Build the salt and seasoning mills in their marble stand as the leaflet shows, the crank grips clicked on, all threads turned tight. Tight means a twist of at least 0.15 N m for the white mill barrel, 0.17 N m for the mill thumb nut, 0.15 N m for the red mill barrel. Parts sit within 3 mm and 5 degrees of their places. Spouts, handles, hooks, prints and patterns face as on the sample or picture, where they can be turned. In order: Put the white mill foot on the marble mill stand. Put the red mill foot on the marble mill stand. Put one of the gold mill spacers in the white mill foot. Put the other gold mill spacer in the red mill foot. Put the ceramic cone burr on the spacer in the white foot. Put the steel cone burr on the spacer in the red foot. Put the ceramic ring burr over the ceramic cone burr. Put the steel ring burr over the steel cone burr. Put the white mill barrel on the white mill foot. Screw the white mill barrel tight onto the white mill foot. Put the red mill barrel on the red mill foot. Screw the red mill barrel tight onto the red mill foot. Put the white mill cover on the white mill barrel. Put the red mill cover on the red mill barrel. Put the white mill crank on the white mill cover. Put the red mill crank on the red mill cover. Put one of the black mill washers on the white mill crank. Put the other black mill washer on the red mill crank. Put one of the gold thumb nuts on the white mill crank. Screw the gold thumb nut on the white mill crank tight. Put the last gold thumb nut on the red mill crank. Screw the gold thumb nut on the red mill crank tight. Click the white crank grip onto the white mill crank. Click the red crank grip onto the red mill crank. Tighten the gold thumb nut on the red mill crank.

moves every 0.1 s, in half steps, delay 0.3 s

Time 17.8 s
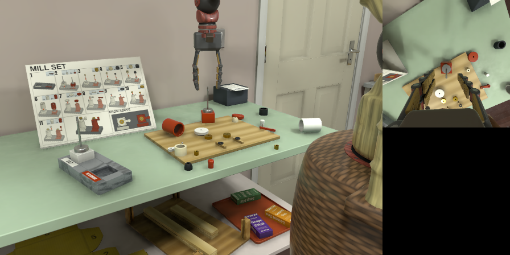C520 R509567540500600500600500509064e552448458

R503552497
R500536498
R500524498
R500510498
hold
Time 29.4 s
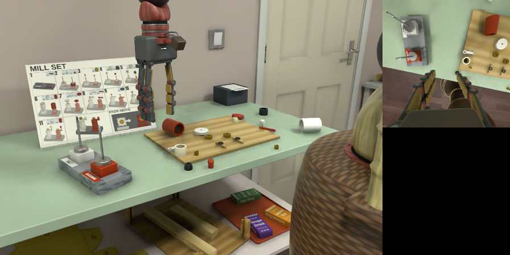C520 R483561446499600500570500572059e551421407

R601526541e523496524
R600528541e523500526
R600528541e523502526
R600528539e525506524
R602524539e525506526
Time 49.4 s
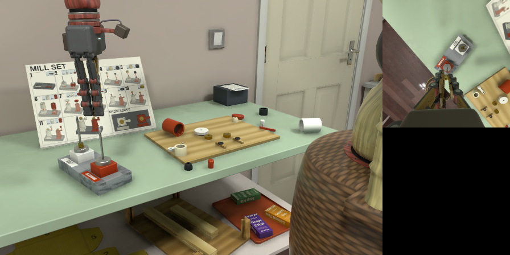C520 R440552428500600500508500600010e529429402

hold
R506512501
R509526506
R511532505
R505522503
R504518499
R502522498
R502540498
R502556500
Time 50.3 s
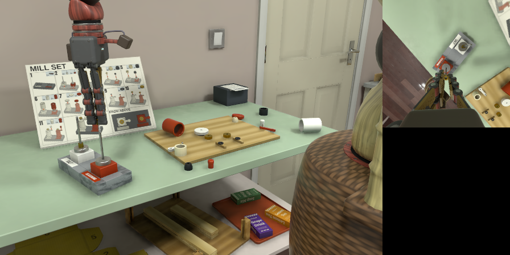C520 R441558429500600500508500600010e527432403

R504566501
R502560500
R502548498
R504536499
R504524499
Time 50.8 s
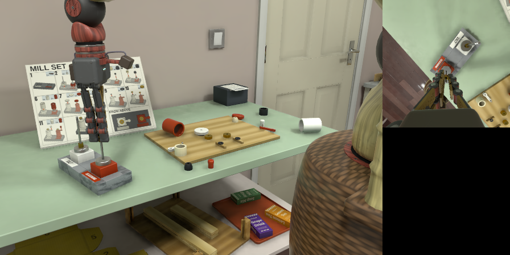C520 R441571429500600500508500600010e521438405

R504516499
hold
hold
hold
R504498501500500500514
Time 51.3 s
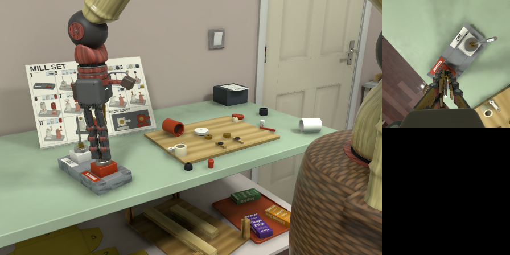C520 R441580429500600500508500600010e518441406

hold
hold
hold
hold
R502494498
hold
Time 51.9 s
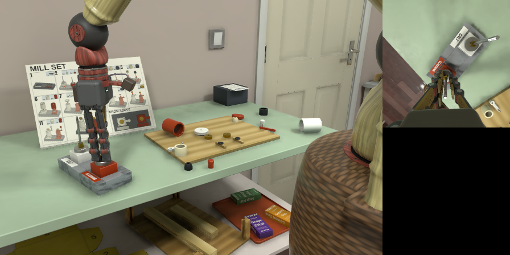C520 R441580429500600500508500600022e518441406

hold
hold
R502472500500500500515
R502444498
R502412500
R506400499
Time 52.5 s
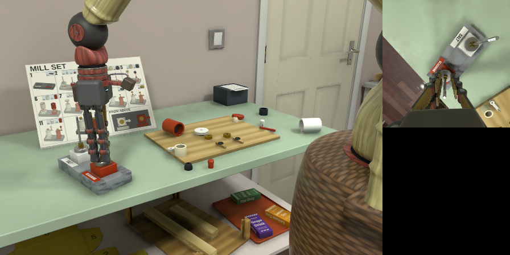C520 R441579429500600500508500600024e519441406

R510406508
R522424521500498500500
R543454546500496500500
R560478569500494500500
R574498580498494500500
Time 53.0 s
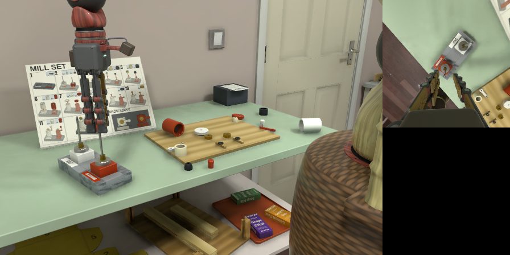C520 R444556432499600500507500600039e528431404

R574506582500494500500
R574510580500494498500
R571512577502494498500
R571512577502494500500
R573514578
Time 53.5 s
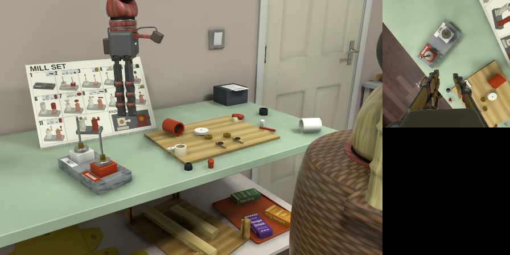C520 R460557451499600499503501600039e537427411

R575514578500496498500
R571512577500494498500
R571512577502494498500
R571514577502494500500
R573514578502494500500
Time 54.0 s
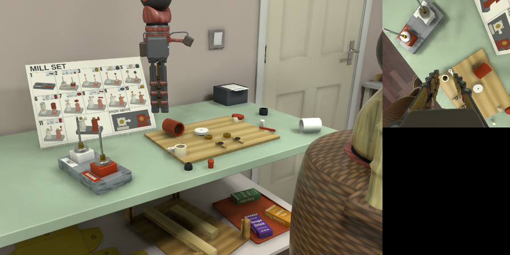C520 R477561471500600499498501600039e544427420

R573512578502494498500
R573512578502494498500
R571514577
R570514579500496500500
R570514579500494500500
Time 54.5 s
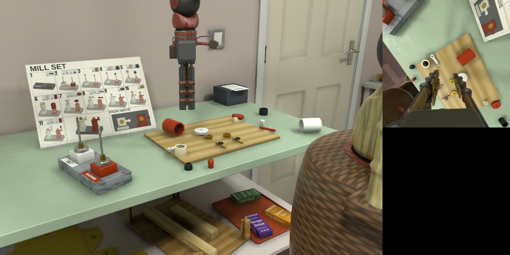C520 R495565491500600499492501600039e550429430

R572512580502494498500
R573512578502494498500
R574514580502494498500
R576514583502494500500
R576516583502494500500
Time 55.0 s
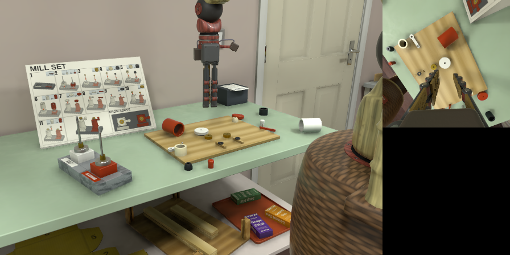C520 R514570513500600499487501599039e556434441

R572518580502494500500
R562528569502496498500
R549540554502496498500
R531546534500496498500
R517542516
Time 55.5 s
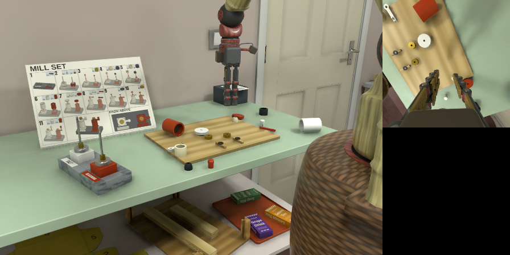C520 R531575532499600499483501599039e563441455

R503528503502498498500
R500514498
hold
hold
hold
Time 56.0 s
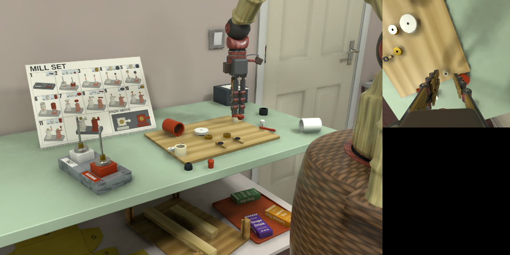C520 R535584537500600499480501598039e563448461

hold
hold
hold
R497496495
hold
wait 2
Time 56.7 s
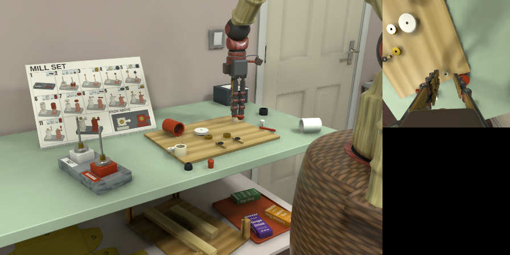C520 R535584537500600500480500598039e563448461

R499512496
R499526496
R499534494
R498526498
R501518496
R501512496
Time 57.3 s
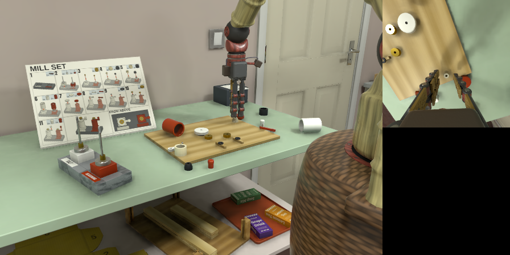C520 R535588537500600499480501598039e562450462

R500504498
hold
hold
hold
R500496498500500502479
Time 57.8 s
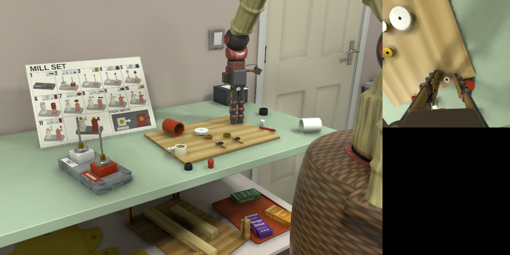C520 R535593537500600500480500598039e562452463

hold
hold
hold
hold
hold
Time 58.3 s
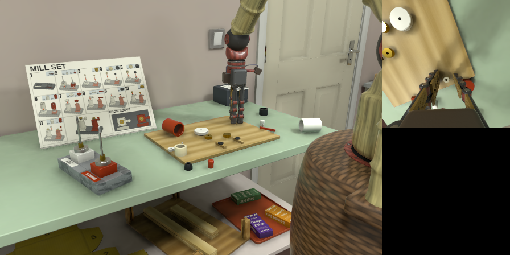C520 R534593537499600499481501598039e562452463

hold
hold
hold
hold
R499470496
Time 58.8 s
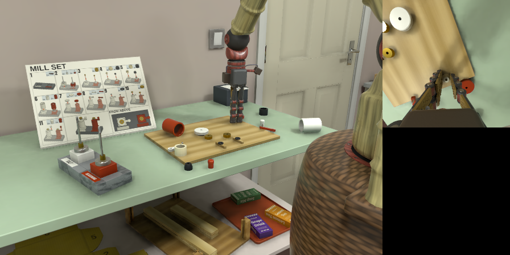C520 R534593537499600499480501598021e562452463

R497440493
R488408489
R478396479
R458396466
R443408454
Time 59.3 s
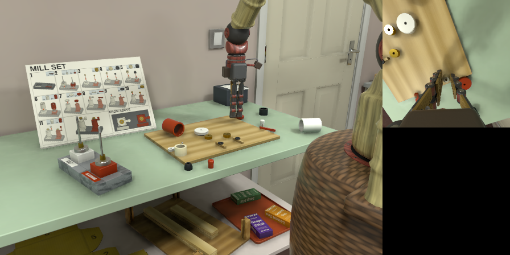C520 R533580535499600500480500598021e563446459

R425434442
R416454436
R412472433
R414480434500502500500
R416484434
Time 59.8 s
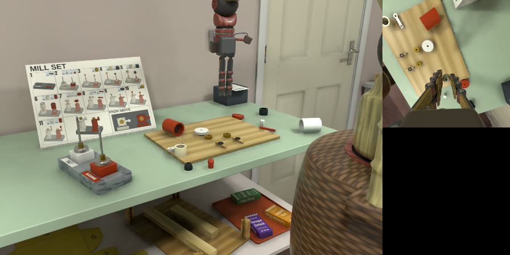C520 R516563523500600500480500598021e559435446

R418486435
R418484435
R418484437
R418484437
R418486437
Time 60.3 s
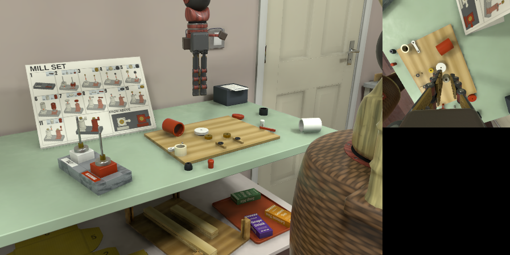C520 R494559506500600500481500598021e550432437

R418484437
R418484437
R420484437500502502500
R420484435
R420482437
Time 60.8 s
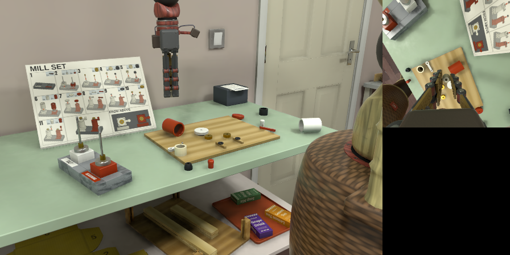C520 R474556491500600500481500598021e541432429

R418484437
R418484437
R416484434
R413482431
R411482429
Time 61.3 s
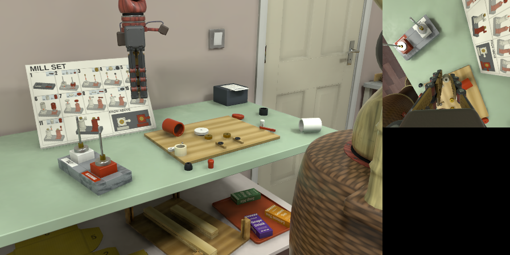C520 R451553473500600500482500598021e531434423

R411482431
R415484432498502502500
R421486439
R434492448
R453502463
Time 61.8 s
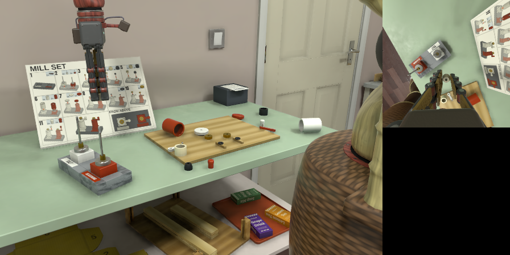C520 R430550457500600500483500598021e519440416

R473508475
R489510487
R497504495
hold
hold
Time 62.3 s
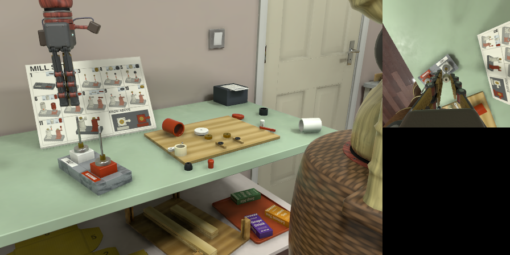C520 R418551448500600499483501599021e512446413

hold
hold
hold
R506496501
R508496502
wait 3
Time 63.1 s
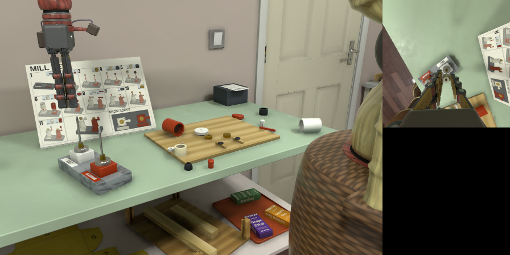C520 R418552448500600499483501599021e512446413

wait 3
R512512501
R518528500
R516534500
R508526500
R502524500
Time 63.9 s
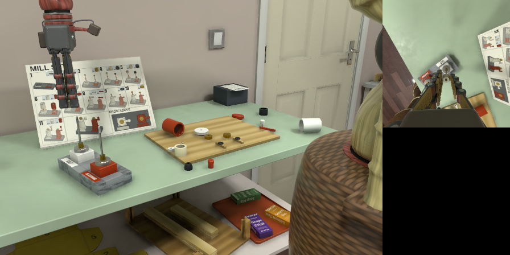C520 R419554449500600499483501599021e512446414

R502534498
R504550499
R504564499
R504562499
R502546500
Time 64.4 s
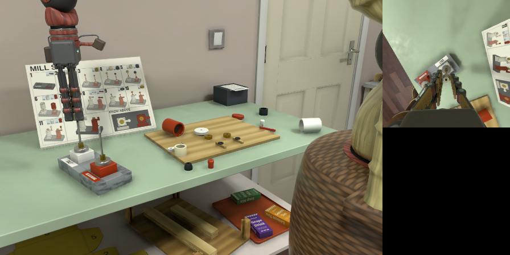C520 R420563449500600499483501599021e510449415

R504530499
R504518499
R504508499
hold
hold
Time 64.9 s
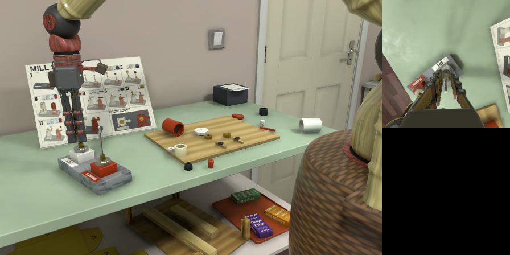C520 R421577449500600499483501599021e507455416

R502498498500500500513
hold
hold
hold
hold
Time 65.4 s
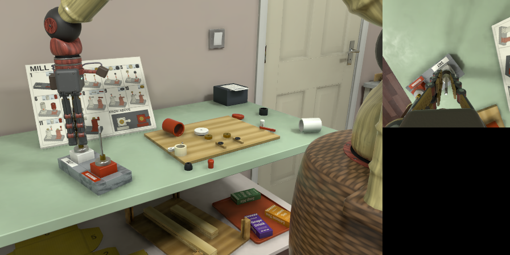C520 R421577449500600499483501599023e507455416

hold
hold
R504496501
hold
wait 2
R506472499500504500505
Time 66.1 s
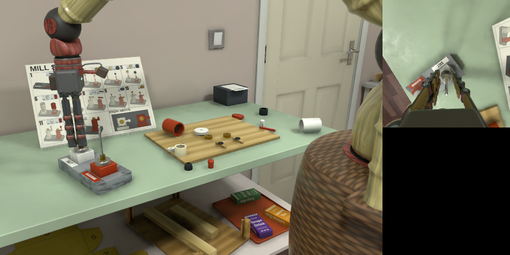C520 R421577449500600499483501599034e507455416

R515450499500510500500
R542446497500520500500
R577470495500528500500
R595492495500534500500
R599504496500536500500
R597516495500536498500
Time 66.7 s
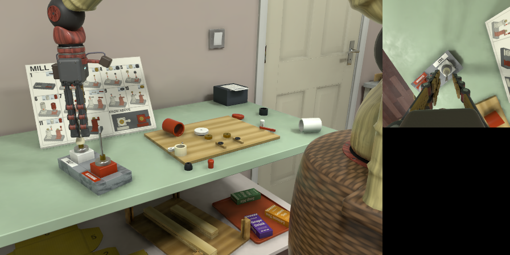C520 R428570448499600500496500600037e514446414

R595520495500536498500
R593520496500536498500
R595518497498536498500
R595518495498534498500
R595520495500534498500
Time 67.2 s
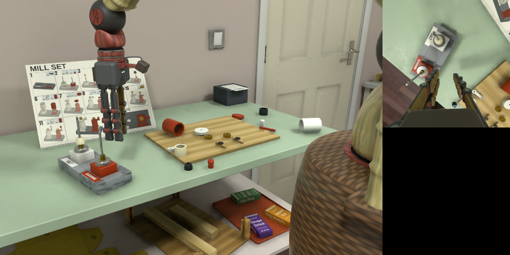C520 R454574447499600500530500595039e527437413

R595518495500536500500
R597520495500536500500
R599520496500536498500
R594522494500534498500
R575524496500530498500
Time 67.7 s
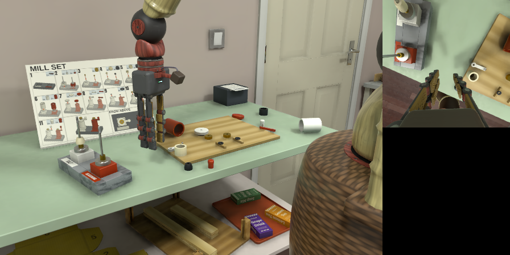C520 R476579447499600500556501583039e538431413

R552526497500524498500
R529522498500516498500
R513514499500508500500
hold
hold
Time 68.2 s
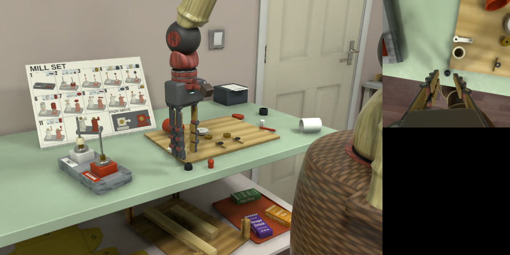C520 R492587446500600500574500567039e543430414

R502496498
hold
hold
hold
R502498500
hold
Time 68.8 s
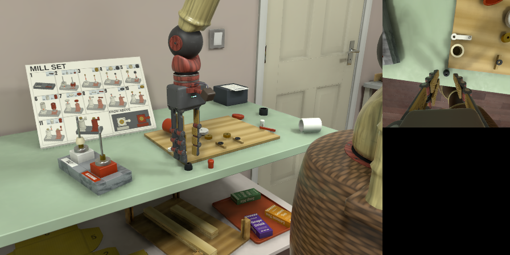C520 R492587446500600500575500567039e543431414

R502496500500502500500
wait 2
R502498498
R502506500
R502520500
R502530502
R502530500
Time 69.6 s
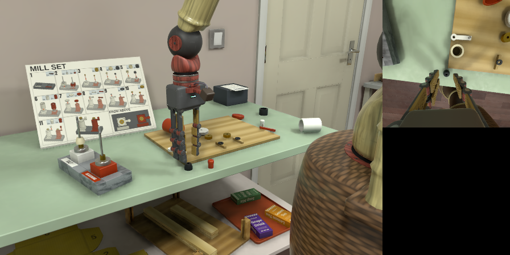C520 R492588446500600500575500566039e542431414

R504522501
R504514499
R504508499
hold
hold
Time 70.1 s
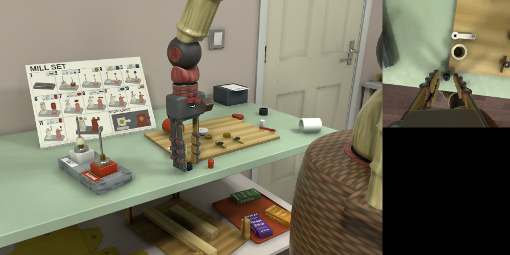C520 R492594446500600500575500566039e538435417

hold
R502496500500498500479
hold
hold
hold
hold
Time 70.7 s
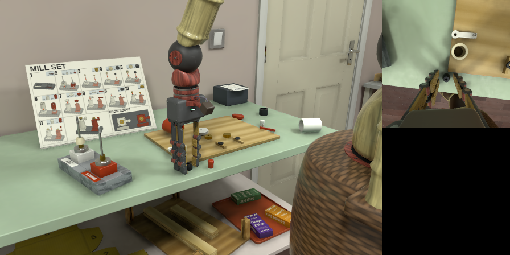C520 R492595446500600500575500566039e538436417

hold
hold
hold
hold
R502498498500500502497
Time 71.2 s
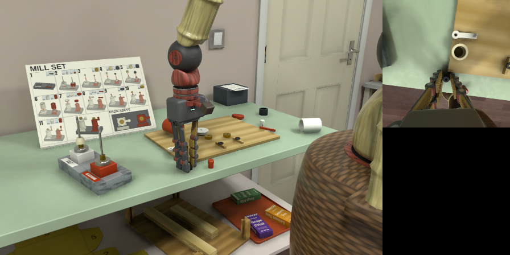C520 R492595446500600500575500567021e538436417

hold
hold
hold
hold
hold
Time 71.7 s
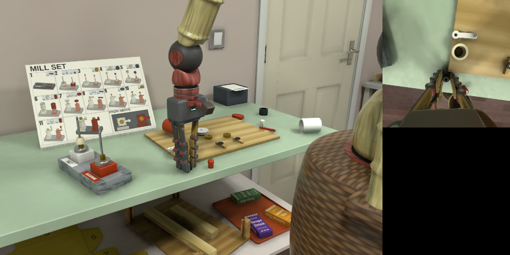C520 R492595446500600500575500567021e538436417

R502470498
R500440498
R490408498
R483394494
R467394491
R458406486
R444424485
R432434483
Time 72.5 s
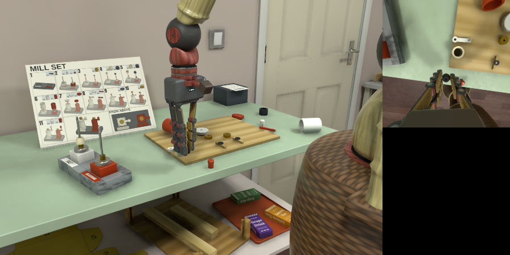C520 R490577445499600500575501567021e548425409

R425446479500502500500
R421454476
R420462474
R415464475
R412466472
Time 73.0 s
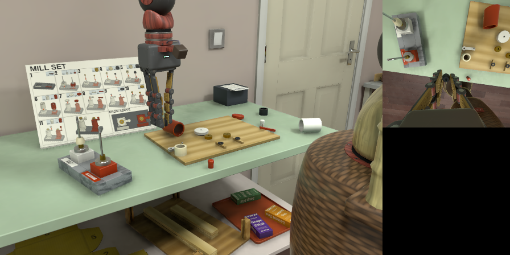C520 R471559440500600500575500566021e545423405

R410464474
R413468474
R423474477
R443488481
R464498488
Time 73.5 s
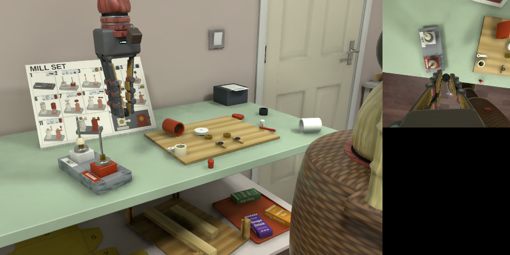C520 R448551433500600500575500566021e534427403

R483506494
R495504497
Re481504504
hold
hold
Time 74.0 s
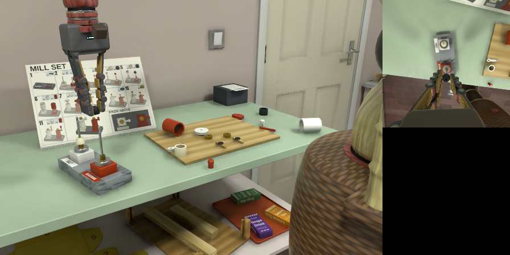C520 R438551430500600500575500566021e527431403

hold
hold
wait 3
R513514495
R520528492
R518532492
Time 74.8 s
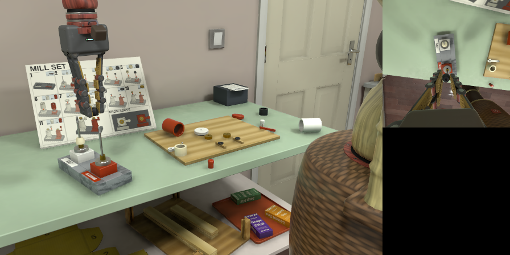C520 R438552430500600500575500566021e527430403

R509524496
R504528499
R504534499
R502550500
R504562499
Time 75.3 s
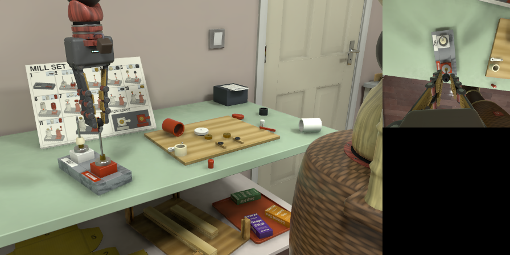C520 R441560429500600500575500566021e526432403

R504562499
R502548500
R504532499
R504520499
R502506498
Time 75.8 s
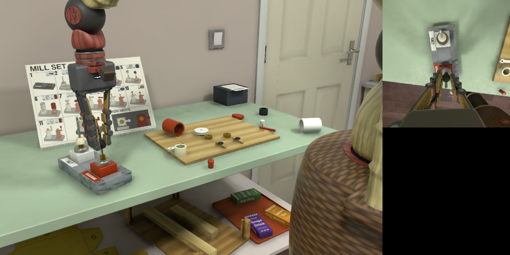C520 R441575429500600500575500566021e520438405

hold
hold
R502498500500500500513
hold
hold
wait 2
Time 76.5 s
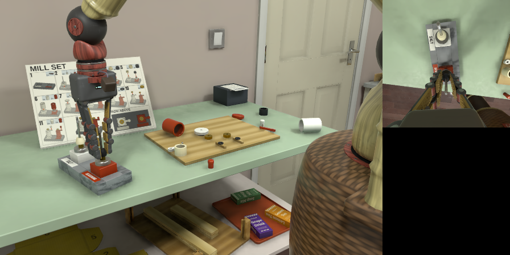C520 R441577429500600500575500566021e519440405

R504496499
hold
hold
hold
hold
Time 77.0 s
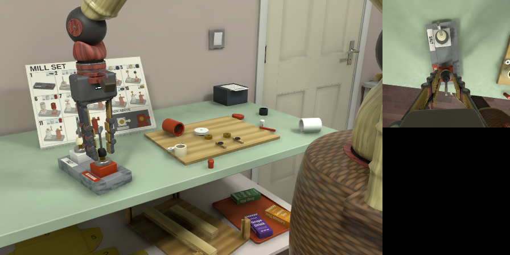C520 R441577429500600500575500566034e519440405

R502470500500500500517
R502442500
R502412500
R506404499
R511410505
R520430513
